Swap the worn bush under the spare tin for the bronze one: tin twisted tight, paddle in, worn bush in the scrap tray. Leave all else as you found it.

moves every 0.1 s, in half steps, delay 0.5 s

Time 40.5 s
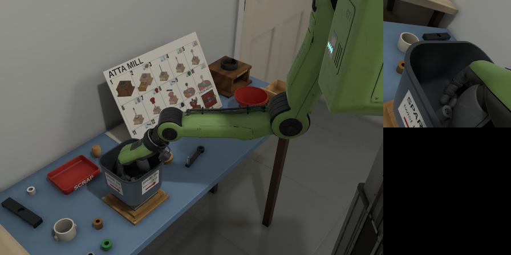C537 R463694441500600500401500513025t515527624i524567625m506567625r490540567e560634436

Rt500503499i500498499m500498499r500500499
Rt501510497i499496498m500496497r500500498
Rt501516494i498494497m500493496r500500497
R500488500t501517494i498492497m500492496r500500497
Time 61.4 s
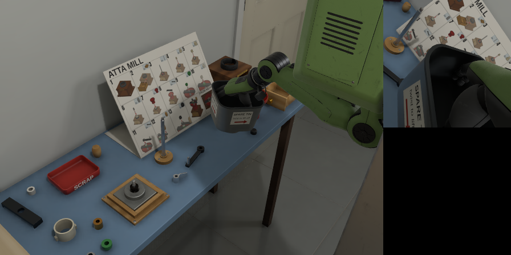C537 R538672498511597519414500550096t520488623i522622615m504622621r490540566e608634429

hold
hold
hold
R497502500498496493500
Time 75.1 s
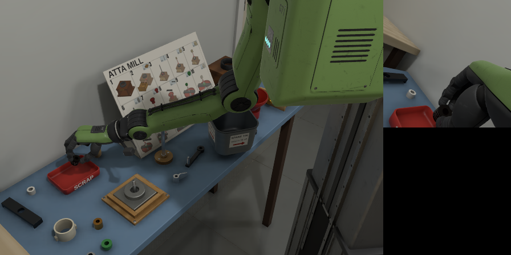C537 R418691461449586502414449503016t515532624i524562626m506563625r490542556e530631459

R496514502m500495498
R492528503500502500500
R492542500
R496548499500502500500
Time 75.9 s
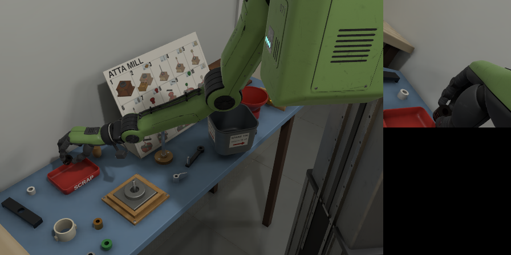C537 R413695464446584503416446504016t516531625i524562626m506562625r490543556e521629458

hold
hold
hold
Rt500509497i499494498m500497499
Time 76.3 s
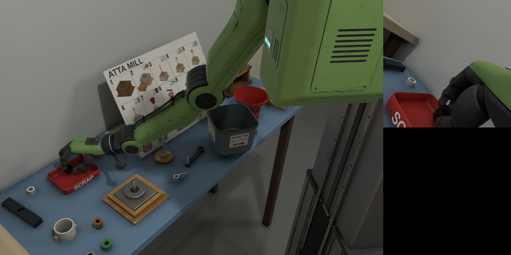C537 R412704464445584503416445505016t516531625i524562626m506562625r490543556e509626454

Rt500503499i499498499m500499499
Rt500499500i500501500m500501500
Rt500498500i500503500m500502500
R500500500500500500500t500497500i500503500m500504500
Rt500496500i500504500m500504500
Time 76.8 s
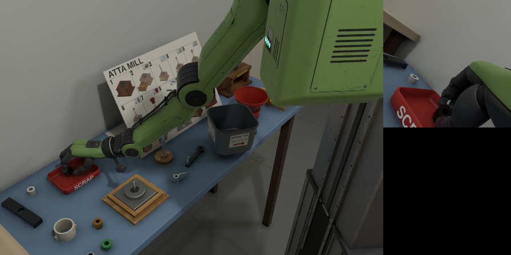C537 R412705463446584504416445505016t516531625i524562626m506562625r490543556e505624453

Rt500495500i500506500m500506500r500498504
Ri500504500m500503501r500499505
Rm500501500r500499505
Rr500499506
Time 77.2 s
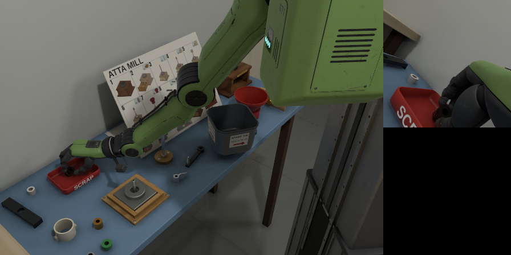C537 R412706463446584504416446505020t515529625i524564626m506564625r490543556e505624453

hold
Rr500499504
hold
hold
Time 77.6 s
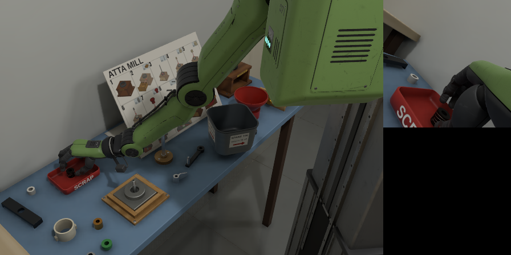C537 R412706463446584504416446505030t515524625i524570626m506570625r490541559e504624453

R499492501t500497499i499503499m500504500
R499482501
R500468503500498500500t500498500
R504456498500498500500
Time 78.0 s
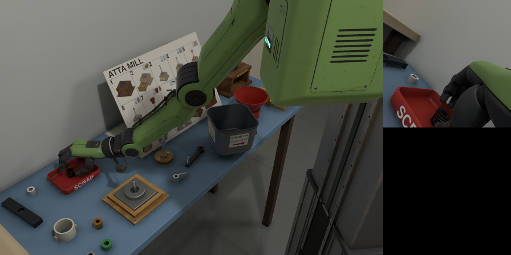C537 R412706463446584504416446505031t515524625i524570626m506569625r490540565e504624453

R512452481500496497500
R520454459501496493500
R533466436501494487500
R545480419501494484500
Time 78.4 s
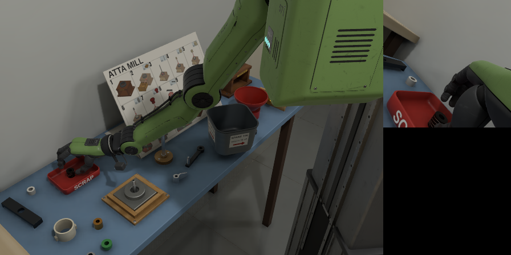C537 R412703464446584503416446505036t515521624i523572625m506572625r490540566e508626454

R553494413500492482500
R554500412502492477500
R554506412501492472500
R555508415501490472500
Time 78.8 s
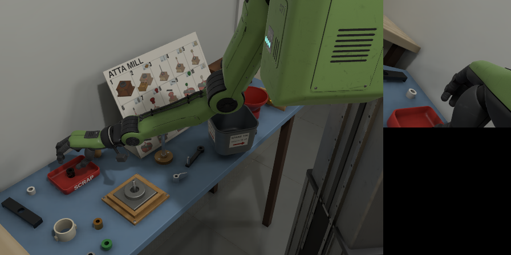C537 R415694458449586502414449502037t515521624i523573625m506573625r490540566e523630456

R555510415503488470500
R552508420501488472500
R543506434500490476500
R531504453500492482500
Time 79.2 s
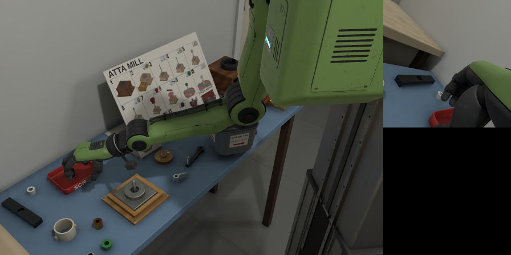C537 R427693440463593500407463497037t515521624i523573625m506573625r490540566e535634449

R515502474
R505500491500498497500
hold
hold
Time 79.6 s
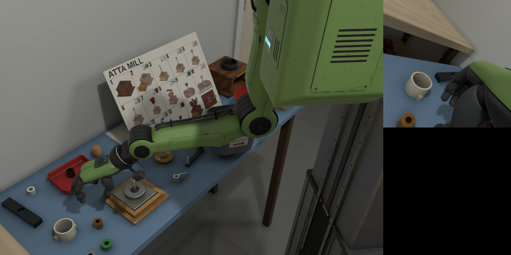C537 R439695424484599499402484489037t515521624i523573625m506573625r490540566e541635439

hold
hold
R494518489
R489536479500498500500
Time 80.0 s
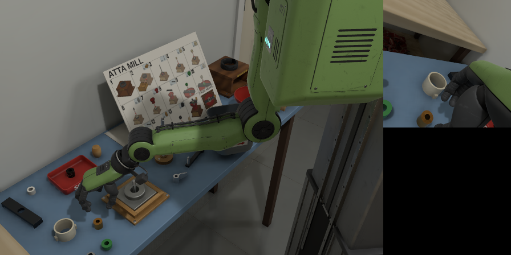C537 R442695419490599499402490486037t515521624i523573625m506573625r490540566e542635434

R491544484500498500500
R495542493
R500536500
R501528501
R501516501
R500506500
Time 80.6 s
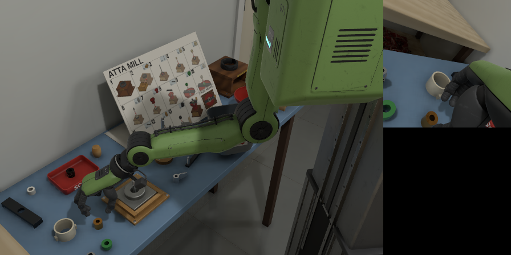C537 R441699417490599498402490485037t515521624i523573625m506573625r490540566e540635433

hold
hold
Rt500505500i500497500m500496500
Rt500506500
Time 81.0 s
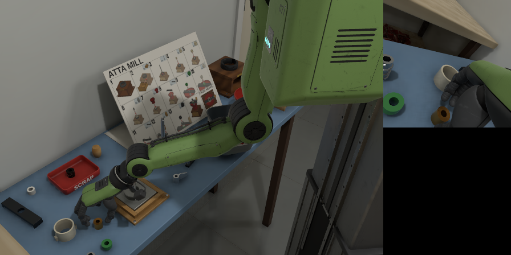C537 R441707416490599498402490485037t515521624i523573625m506573625r490540566e536635433

Ri500496500m500496500
Rt500505500i500497500m500496500
Rt500504500i500497500m500496500
Rt500504500i500497500m500496500
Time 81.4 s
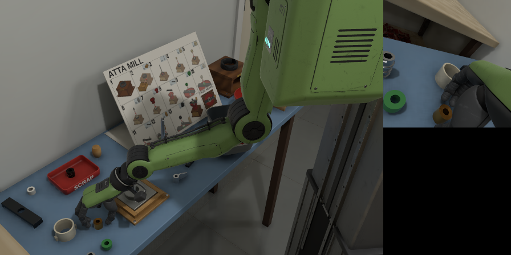C537 R441708416490599498402490485037t515521624i523573625m506573625r490540566e536635433

Rt500504500i500497500m500496500
Rt500504500i500496500m500496500
Rt500499500m501500500
Rt500504499i500499500m500499499
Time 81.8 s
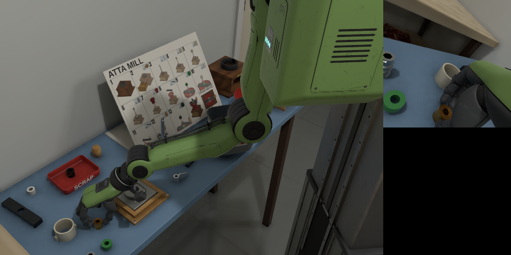C537 R441708416490599498402490485025t515528624i523568625m506567625r490540566e536635433

Rt501511497i500498499m500496498r500500498
Rt501517494i499495498m500493497r500500497
R500496500t501512496i499496499m500494498
R499476499i499494499m500493498r500500497
R500454503r500500497
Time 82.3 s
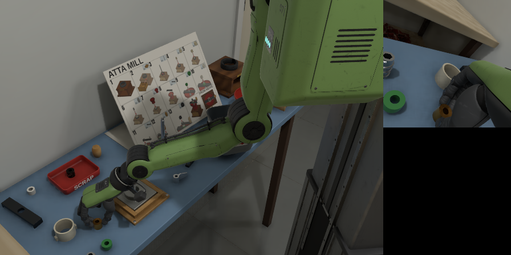C537 R441708416490599498402490485020t515530625i523565625m506565625r490540566e536635433

R517436520500504506500t500511497i499493498
R535428542499508513500t501513497r500500497
R552432559498512514500t501515496i499493498m500493497
R561440567499512510500t501517495i499493498m500492497r500501497
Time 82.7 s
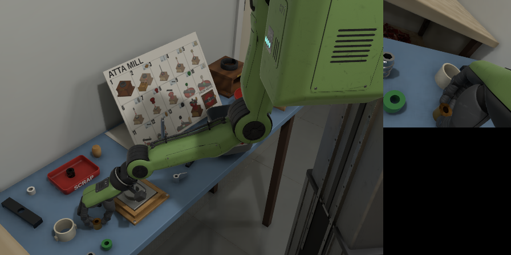C537 R441707416490599498402490485017t516533624i523566625m506564625r490540563e536635433

R565452571500514500500
R564460570500514492500r500501498
R553470558501514487500
R538480542501510487500
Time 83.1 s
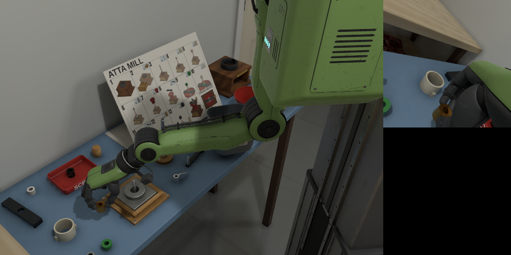C537 R445693422484599498402484489017t516532624i523565625m506563625r490540560e545635436

R520490523501506493500r500501499
R506498508
hold
hold
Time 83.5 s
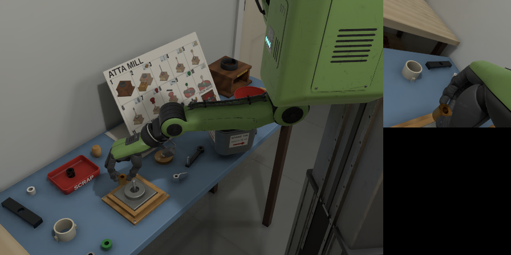C537 R459683437485599499401485498017t516533624i524565625m507563625r490541557e561633448

R503520503
R506540505501498499500
R506546502
R501542501
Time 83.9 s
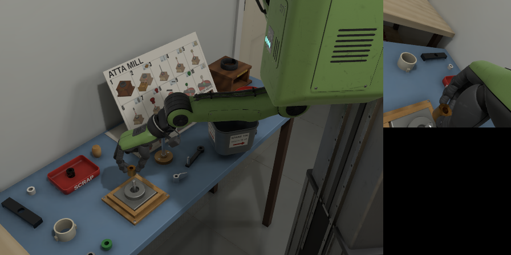C537 R463682441489599500401489502017t516533624i524565625m507563625r490542556e564631454

R500540500
R500540500
R500536500500498500500
R500532500
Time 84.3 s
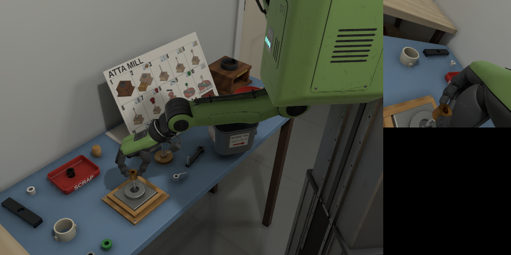C537 R464687442490599500401490501017t516533624i524565625m507563625r490542556e564631454

R501520499
hold
hold
hold
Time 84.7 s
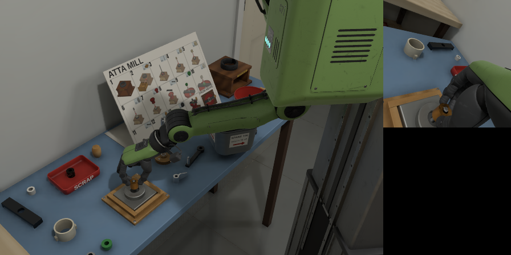C537 R464696442490600500400490501016t516533624i524565625m507563625r490542556e563632453

Rt501508498i499496499m500496499
Rt499500500i500499500m500499500
Rt500499500i500502500m500501500
Rt500498500i500503500m500503500
Rt500497500i500504500m500504500
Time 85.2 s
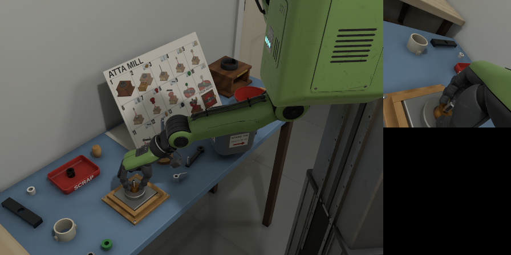C537 R464699441490600500400490500017t516533624i524565625m507563625r490542556e562632452

Rt500492500i500506500m500506500r500499502
Rt500491500i500503500m500504500r500499505
Rt500491500i500501500r500497506
Rt499493500i500498500r500498506
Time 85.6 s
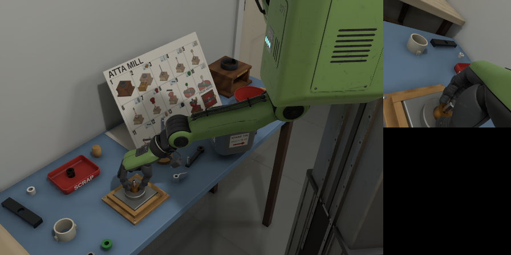C537 R464699441490600500400490500020t515531625i524567625m507565626r490542556e562632452

Rt499497500i500499500r500499505
Rt500502500r500501504
hold
hold
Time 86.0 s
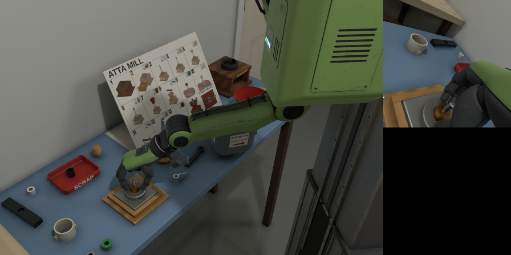C537 R464699441490600500400490500032t515525624i524572625m507570626r490541559e562632452

hold
R499476501t500496500i500504500m500504500
R497448500500502503500t500494500i500507500m500507500
R490426494498500509500i500506500
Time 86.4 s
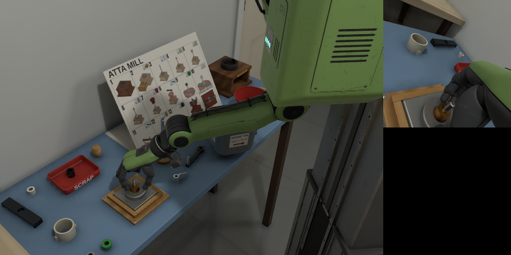C537 R464699441490600500400490500034t515521624i524570625m507571626r490540565e562632452

R481416486498498517500
R472418478497494524500
R466426472497492530500
R463430470499492534500
R466432472498492536500
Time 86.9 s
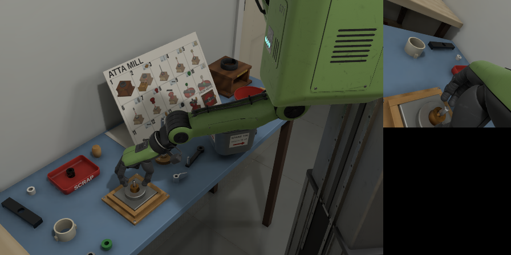C537 R463694442489599500401489501040t515520624i524574625m507574626r490541566e563632453

R470432476498492536500
R475434477499494534500
R481446483500496527500
R487460488500498518500
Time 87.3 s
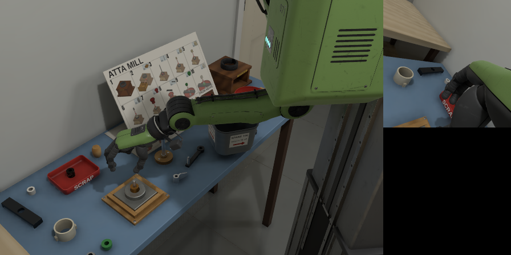C537 R457677437473596498404473497046t515517624i524577625m507577626r490541566e566631453

R494480495499498510500
R499494499
hold
hold
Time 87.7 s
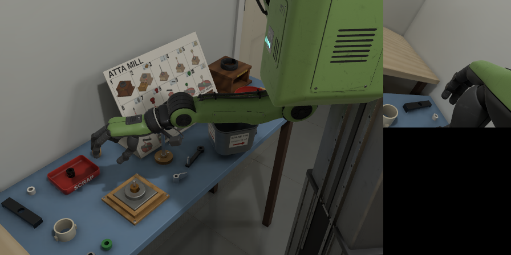C537 R450662432450587495414450493046t515517624i524577625m507577626r490541566e567631450

B500500498
B499500491
B498500479
R501500501 B496500467
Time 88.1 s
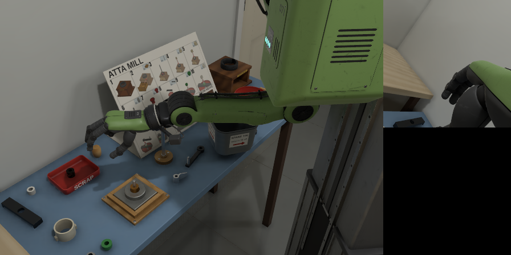C537 R448657430443582494419442491046t515517624i524577625m507577626r490541566e567631449

B495500457
B494500449
R501498501 B493500441
B492500433
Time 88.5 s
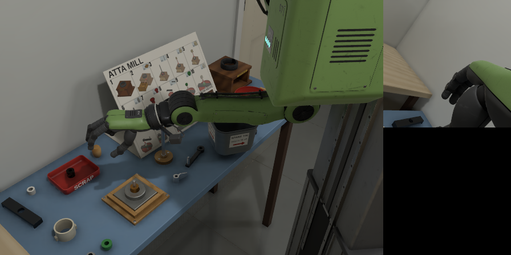C537 R448657432443582495418443493046t515517624i524577625m507577626r490541566e568631449

B491501427
B491501423
B491501421
R500500500 B491501419
